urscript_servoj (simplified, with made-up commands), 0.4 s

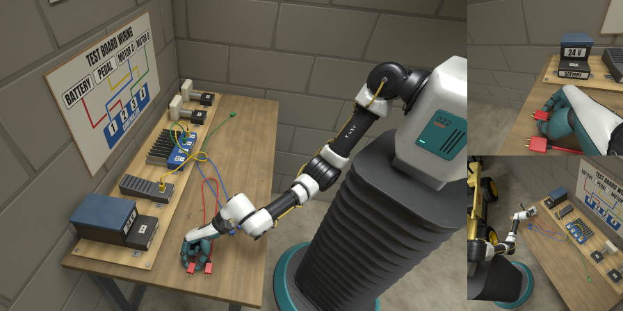R joints 20 5 71 -10 -40 73, 622 -287 14, 51 37 -77, 59 -81 0, 6, tips 15 32 124, 15 63 125, 6 44 66, -9 41 59, -21 40 53. Torso joints 427. Base. Camera 784 20 782, -51 -53 -68, -76 65 6
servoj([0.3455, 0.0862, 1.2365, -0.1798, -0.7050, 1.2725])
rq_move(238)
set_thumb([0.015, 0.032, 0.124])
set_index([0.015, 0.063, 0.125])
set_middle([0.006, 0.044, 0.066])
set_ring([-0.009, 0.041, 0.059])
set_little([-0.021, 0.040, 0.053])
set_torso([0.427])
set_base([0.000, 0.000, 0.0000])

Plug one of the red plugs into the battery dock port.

servoj([0.3677, 0.1104, 1.3256, -0.1357, -0.7994, 1.1194])
rq_move(255)
set_thumb([0.015, 0.038, 0.122])
set_index([0.016, 0.057, 0.124])
set_middle([0.006, 0.044, 0.065])
set_ring([-0.010, 0.042, 0.058])
set_little([-0.021, 0.041, 0.052])
set_base([0.000, 0.000, 0.0001])
